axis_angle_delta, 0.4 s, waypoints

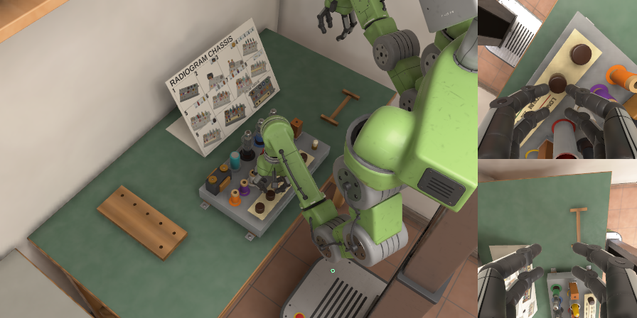R 496 -438 301, 0 0 -100, -100 4 0, 40, tips 18 -28 146, 18 28 147, -18 28 147, -18 -28 147. L 370 79 116, 1 -1 -100, 81 58 0, 20, tips 19 18 146, 18 -18 146, -18 -18 146, -18 18 146. Base. Camera -32 772 1341, 36 -47 -81, -79 -61 1

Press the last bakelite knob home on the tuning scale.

right position: 0.0 0.0 0.0; gripper: 4.1; thumb: 0.0 0.0 0.0; index: 0.0 -0.1 0.0; middle: 0.0 0.1 0.0; ring: 0.0 -0.1 0.0
left position: 0.1 0.0 -0.3; gripper: 0.8; thumb: 0.0 -0.7 0.0; index: 0.0 0.6 0.0; middle: 0.0 0.6 0.0; ring: 0.0 -0.6 0.0
base: 0.0 0.0 0.0
